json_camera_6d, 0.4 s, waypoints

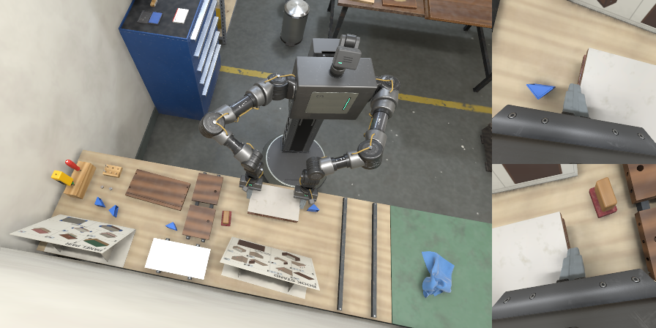R 15 166 1486, -11 74 66, -98 -19 5, 0. L 287 216 1467, -7 74 66, -98 -16 7, 0. Base. Camera 1518, 1 -40 -92
{"right": {"position": [0.015, 0.166, 1.486], "rotation": [-0.164, 0.644, -0.747, -0.981, -0.189, 0.052], "gripper": 0.000}, "left": {"position": [0.287, 0.216, 1.467], "rotation": [-0.161, 0.649, -0.743, -0.985, -0.158, 0.075], "gripper": 0.000}, "base": [0.000, 0.000, 0.000]}

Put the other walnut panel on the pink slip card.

{"right": {"position": [0.020, 0.171, 1.496], "rotation": [-0.164, 0.645, -0.747, -0.982, -0.176, 0.064], "gripper": 0.000}, "left": {"position": [0.280, 0.217, 1.481], "rotation": [-0.161, 0.646, -0.746, -0.983, -0.175, 0.060], "gripper": 0.000}, "base": [0.000, 0.000, 0.000]}
